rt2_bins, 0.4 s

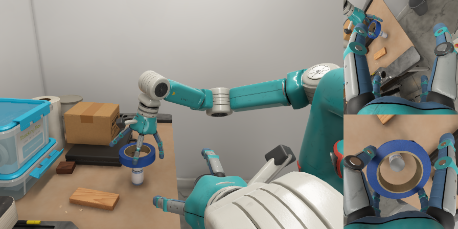R 559 -291 119, 21 -1 -98, -2 -100 0, 103, tips 0 -58 124, 81 0 120, 0 58 124, -75 0 122. L 418 60 240, -1 -81 -59, -100 1 0, 126, tips 0 73 123, 73 0 123, 0 -73 123, -73 0 123. Camera 493 325 480, -5 -93 -36, -100 3 6

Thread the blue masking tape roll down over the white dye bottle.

0 128 129 86 128 128 128 77 128 128 128 128 128 128 128 128 128 128 128 128 128 128 128 128 128 128 0 128 128 128 128 128 128 128 128 128 128 128 128
